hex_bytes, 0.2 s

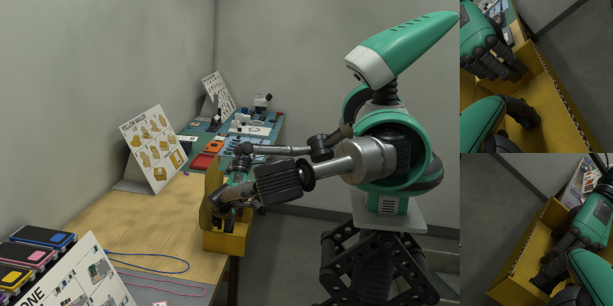R 71 697 1356, -1 100 0, -17 0 -98, 9, tips 15 33 125, 24 56 126, 6 57 126, -10 41 64, -22 39 60. L 32 723 1222, 0 100 1, -11 1 -99, 72, tips 15 -3 125, 24 -90 125, 6 -91 125, -10 -40 66, -21 -39 60. Base. Camera 1540, 2 33 94, 100 -6 0

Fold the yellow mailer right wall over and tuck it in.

800800800800800800F5B8008008008038057FC8007D4800800800800800800800800800800800800800679800800800800800800800800800800800800800800800800800800
